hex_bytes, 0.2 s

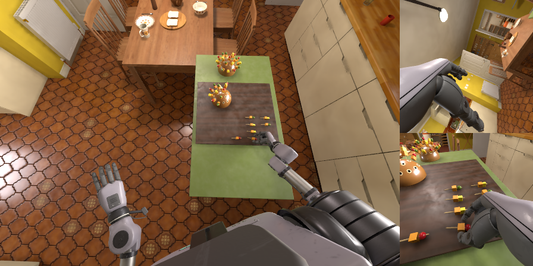R 353 814 233, -55 82 15, 49 17 85, 14, tips 15 26 124, 22 66 126, 5 43 74, -11 40 66, -27 38 59. L -355 580 -4, -63 61 49, -1 62 -78, 96, tips 15 12 123, 26 -105 124, 5 -106 125, -16 -106 122, -40 -102 103. Base. Camera 840, 0 95 31, 100 0 0

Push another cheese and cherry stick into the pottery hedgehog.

7F580281A800800800EB97FF8148067F87D87FA800800800800800800800800800800800800800800800000800800800800800800800800800800800800800800800800800800
